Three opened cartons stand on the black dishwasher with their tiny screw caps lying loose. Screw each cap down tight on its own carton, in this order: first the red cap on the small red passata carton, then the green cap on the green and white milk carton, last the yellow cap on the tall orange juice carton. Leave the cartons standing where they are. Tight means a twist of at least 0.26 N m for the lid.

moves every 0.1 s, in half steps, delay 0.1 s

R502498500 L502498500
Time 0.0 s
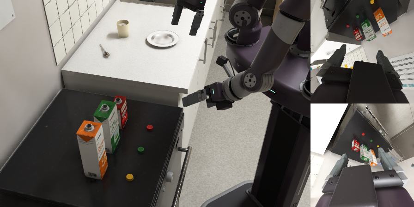C540 R523674565473594478559499420094e590576557 L530688475439567541422457454094e596588465

R500504498506486500500 L500504502494510496500
R496514496516464501500 L498512508486528493500
R490526494524438503500 L495518514475550487500
R486534493532418505500 L493524516465568485500
R484538491536408507500 L491526516459576488500
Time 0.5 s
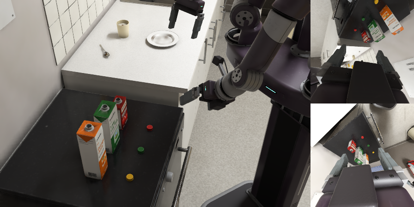C540 R522679563479597485587511451094e583575560 L529691477460579546409459490094e589589464

R484538489536402507500 L493528514456580490500
R484538489534400509500 L494526512456582494500
R484538489534400509500 L494524510458584498500
R477546485530400511500 L492524510460584504500
R471558477527398515494 L488524508460584508500
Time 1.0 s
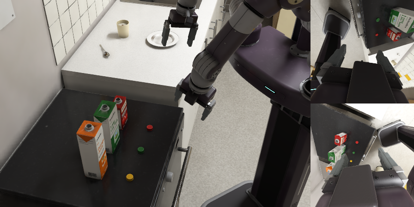C540 R517689560480598498591520536094e573576561 L526698480491595531426473562094e579592469

R469560475523408517500e438532491 L486520507464576509500e485506523
R473552477519426517500e464542491 L488516506472564511500e491502518
R477546477515436517500 L492514506478554511500
R481542477513444516490 L492510506480546511500
R485536483512452512500 L490510506484536513500
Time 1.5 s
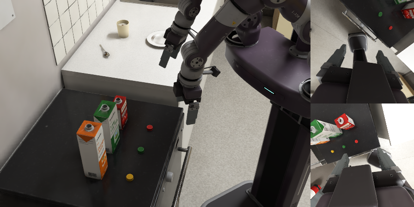C540 R508705554467594497535516593078e560589559 L522703482494600507484492598094e574596478

R487530484512460510500e480528495 L488510506490528512500
R485528485512462510500e456514492 L488512506492524512500
R482532489514462511500e446516490 L486512507493524514500
R483536485514456509490e437522487 L482516511493522520500
R477552475522436511500e419538481 L465528523498514540500
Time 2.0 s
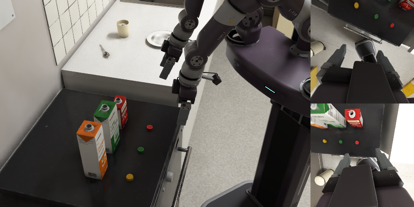C540 R504715550461592494496504600068e549595557 L518707485481598502509500600094e572596481

R469572469532414511491 L447540536502506560500
R465584467538402504500 L440542538507504570500
R467582467538402496490 L442536540509504570500
R471584469535402487500 L453532538511504562500
R477580473533406479500 L463526530510502552500
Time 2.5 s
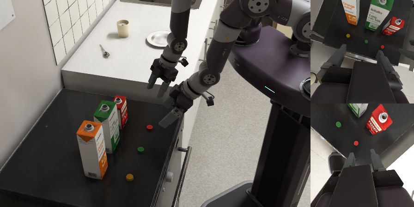C540 R495737542468594492422479559049e529613550 L503718495433573508514501599094e564610487

R485566483527424477500 L479516519507502534500
R492548488519442479500 L490508510505500520500
R496540490515450481500e431532477 L494504506503500516500e506528502
R496536492511456484500 L496504504502500512500
R498530494508468490500
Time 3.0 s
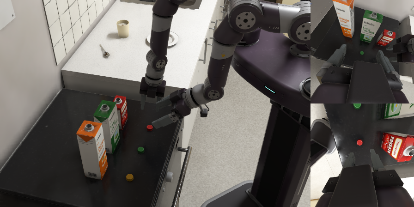C540 R492751538491600498400491504049e514625544 L498721498419558512515500599094e561620489

R494518496504480494500
R498514498502484496500
R502516500502484496500
R502516498502484494500
R502516494502484494500
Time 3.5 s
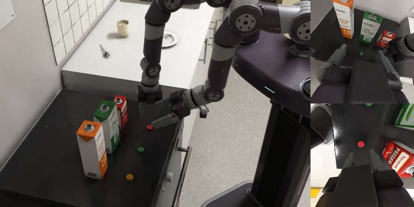C540 R491757537497600500401497486049e510631542 L498721498419558512515500599094e561621489

R502516494502484494500
R500524496500488496500
R500530498
R502522500
hold
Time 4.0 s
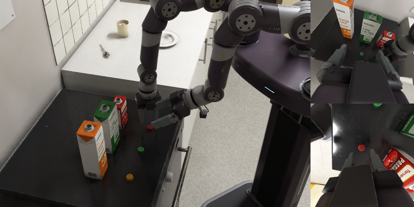C540 R491764537501600500402501478049e508637541 L498721498419558512515500599094e561621489

hold
hold
hold
hold
Re482494491
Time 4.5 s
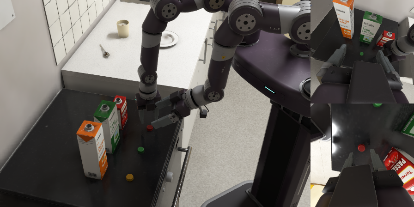C540 R491764537500600500402500478049e508637541 L498721498419558512515500599094e561621489

R504496498 L504496500
hold
hold
hold
hold
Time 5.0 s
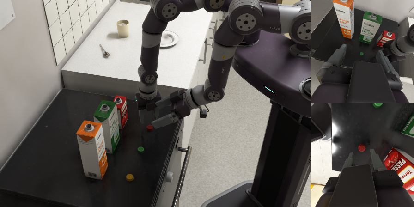C540 R491763536500600500402500478049e508637541 L498721498419558512515500599094e561620489

R502508498500500500497
R504518498
R504526496500500502496
R504532496500500502493
R504532496
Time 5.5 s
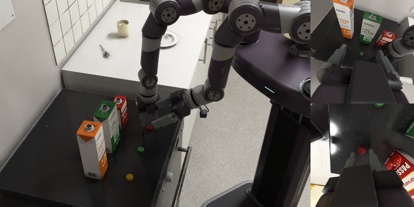C540 R491768536500600500402500478039e507641541 L498721498419558512515500599094e561620489

R502526498
R502518500
R502512500
hold
hold
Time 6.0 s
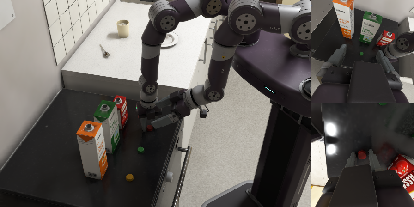C540 R491774536500600500402500478039e506647540 L498721498419558512515500599094e561620489

R502498498500500500478
hold
hold
hold
hold
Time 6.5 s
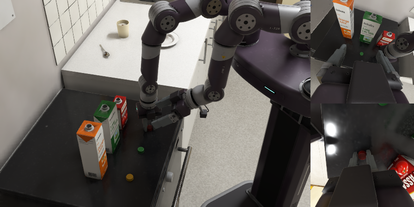C540 R491774536500600500402500478026e506648540 L498721498419558512515500599094e561620489

hold
R498478502500498502500
R494458502500494506500
R490450502498488512500
R490454500495480520500e522458511 Le498500500
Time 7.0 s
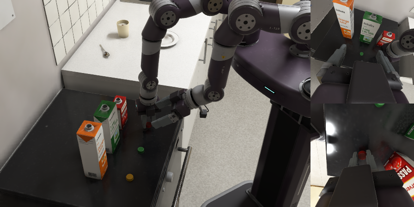C540 R490768536495600499404495474026e507641541 L498721498419558512515500599094e561620489

R488454498495474526500
R490452498497474528500
R488450500499474528500
R486450501501474526500 L502500500
R484446501503472524500 L495510514500502502500
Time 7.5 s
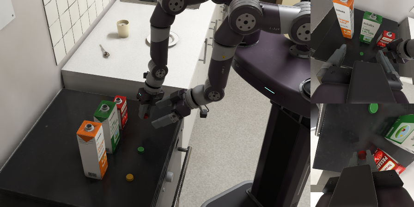C540 R486756536474596493415474454026e513632543 L499721498419558512515500599094e561620489

R484442503505470522500 L485524535500504502500
R480440507509468516500 L476538555500504504500
R472438509514466509500 L469546569500506504500
R463442514516466503500 L465554577502508504500
R457448516518468497500 L463556580502508504500
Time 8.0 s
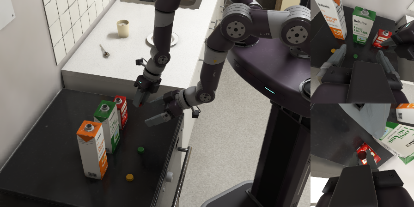C540 R478739538463592491439469427026e519618548 L491732513418555516519500598094e557634498

R449458520518468493500 L465556579502506506500
R445470520518470489500 L465554579500506506500
R449484520516472489500 L463552578500508506500
R455492520512476492500 L461548574502508504500
R467496515508482494500 L458538562502506504500
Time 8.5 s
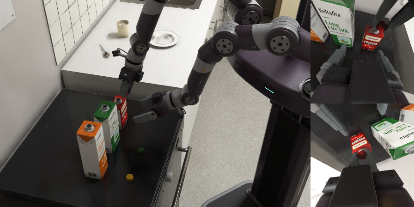C540 R464733543473596496460484410026e515616551 L479747534417551521524500597094e556655509

R478498509506488498500 L460524548
R492498502 L467512531
R500498500 L477504517
L488498506
hold
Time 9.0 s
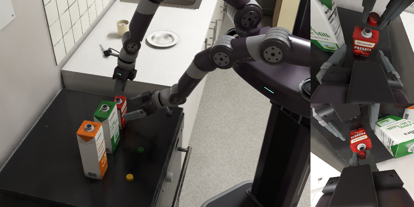C540 R461733545474597496464487407026e514618552 L470751541416550522526500597094e556665511

L502498498
hold
L500498500
L492498506
R504498498 L482498511500500500496
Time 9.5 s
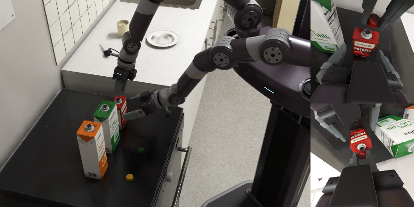C540 R461733545474597496464487407026e514618552 L470751541416550522526500597094e556666511

R502500498 L475498513
R502500498 L472498509500502500497
R502500498 L476496507
L484496505500500502493
R504500498
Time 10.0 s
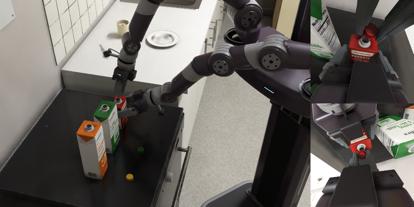C540 R461734544474597496464487408026e514618552 L463751544417550523526500596080e556672511

L502496500
hold
hold
L504498498502500500487
hold
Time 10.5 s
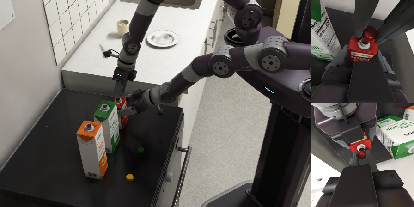C540 R461734544474597496464487408026e514619552 L462751545416550523526500597073e556673511

hold
hold
hold
hold
R502506498
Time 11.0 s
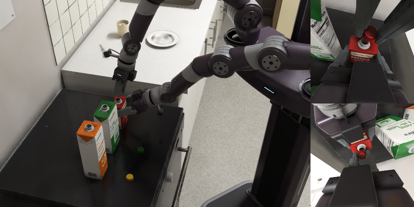C540 R461734544474597496464487408026e514619552 L462751544416550523526500597073e556673511

R502514496
R502518498
R500516498
R502516498
R502514498
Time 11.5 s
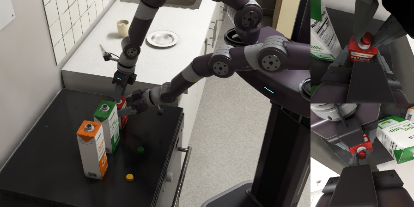C540 R461739544474597496464487408026e512623551 L462751544416550523526500597073e556673511

R498508498500500500500
R496504498500500498500
R496502500502500492500
R496502500501500486500
R498502500503500478500 L504498500500500500500
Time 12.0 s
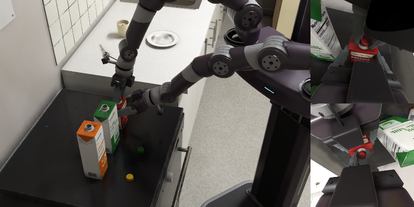C540 R460741544481598497464490407026e510626551 L462751544416550523526500597073e556673511

R500502500505500472500
R500502500505500476500
R502500500503500484500
R502498500502500492500
hold
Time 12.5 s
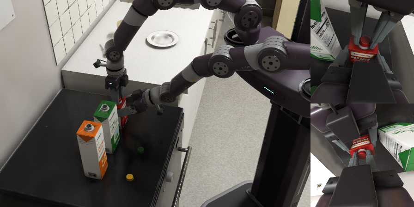C540 R460742544500600500463500407026e506631550 L462751545416550523526500597074e556673511

hold
R502498500502504500500
R502498500502526500500
R502500500500552500500
R502500500500580500500
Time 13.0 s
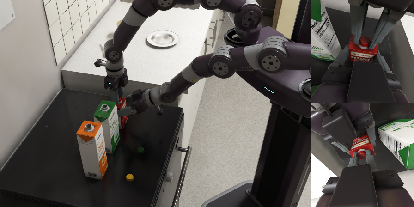C540 R460742544500600500446500416026e506631550 L462751545416550523526500597073e556674511

R502500500500598500500
R502500500500604500500
R502500500500606500500 L504498498
R502500500500606502500
R504500500500606502500
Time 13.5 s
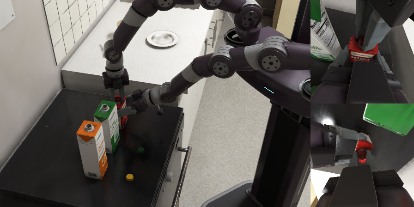C540 R460742544500600500401500484026e506632550 L462751545416550523526500596073e556674511

R502500500500606502500
R502500500500606500500
R502500500500606502500
R502500500500606502500
R502500500500606502500
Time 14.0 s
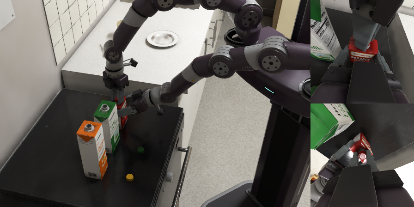C540 R460743544501600500439501579026e506632550 L462751545416550523526500596073e556674511

R502500498500604502500
R502500498500606502500
R502500498502606502500
R502500500502604502500
R502500500500604504500
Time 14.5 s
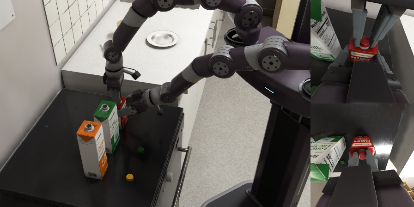C540 R460743543501600500531500595026e506633550 L462751544416550523526500597073e556674511

R502502500500606504500 L504498500
R502500498502606502500
R502500498502606502500
R502500498500604502500
R502500500500604502500
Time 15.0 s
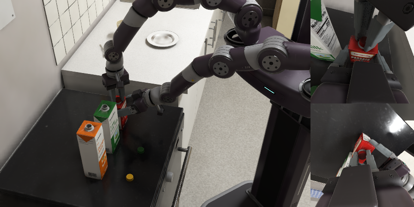C540 R460743543500600500596500528026e506632550 L462751544416550523526500597073e556674511

R502500500500604502500
R502500498500596502500
R502500498500584502500
R500500498500566500500
R500500500500550500500
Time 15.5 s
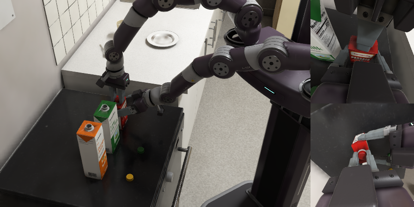C540 R460743543500600500587500451027e506633550 L462751545417550524527500596073e556674510

R502500500500530502500
R502500500500514502500
hold
hold
R502500500500502500512 L504498498502498500515
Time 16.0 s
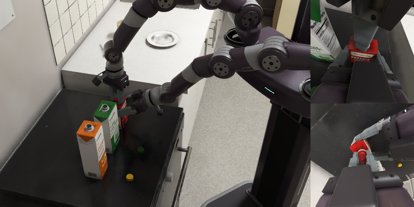C540 R460743543500600500581500441026e506633550 L462751545417550524527500596073e556674510

hold
hold
L502494500500498500500
R506484498500496502500 L516496495500498500505
R510464498500486504500 L541496486500500500500
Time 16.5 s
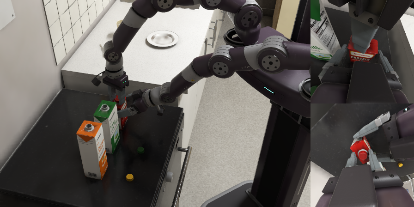C540 R460743544500600500581500441038e507632550 L463751544416550523526500596093e556672511

R516450495500460510500 L565494467498502500500
R526448491501428520500 L578490441494502500500
R537458484505408526500 L571486413484508497500
R549474480509400530500 L550482394472518493500
R551486478511406528500 L530482389474514493500
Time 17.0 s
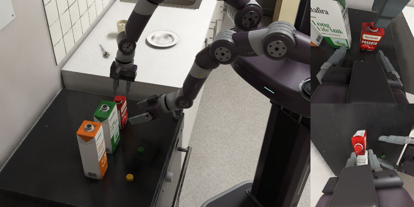C540 R467732541481598497598519502038e516616549 L480748527419554523534510594093e554654504

R545494482513418523500 L520484393488496494500
R539498484515426521500 L516482401502482496500
R537502480517430519500 L516480405506478498500
R535506475519432519500 L518482407508476500500
R533508469521432519503 L518482405508476500500
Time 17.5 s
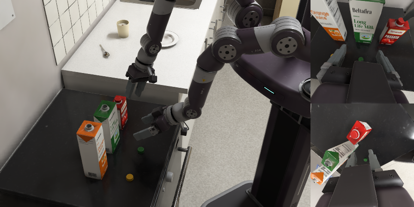C540 R477732536465593491567532567038e527614548 L484744501419557513523510597093e553645490

R528514459527422517500 L520478393508472500500
R522524451531408517500 L521476379510468500500
R514530447535400515500 L521478381510468500500
R510530446537400513504 L520482397508472500500
R506530448536400509500 L517486421506478500500
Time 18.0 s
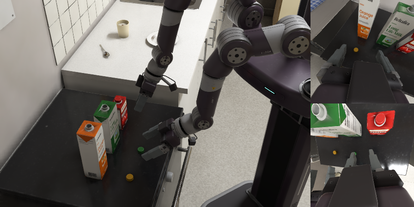C540 R481738526460591487499514599045e527618543 L489739475418558498500502600093e554639478

R504532448538400504500 L512488443504484502500
R502534452538402498500 L507492470
R502534456534408495500
R501524470524432495500 L502498498
R503510486512468498500e491514484
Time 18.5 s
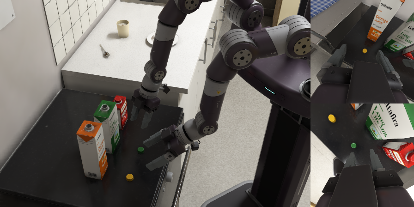C540 R481748512474596487420486558045e522628533 L490737466418557493491500600093e555637472

Re494500492
hold
R504498500
R504498498
Re498500496
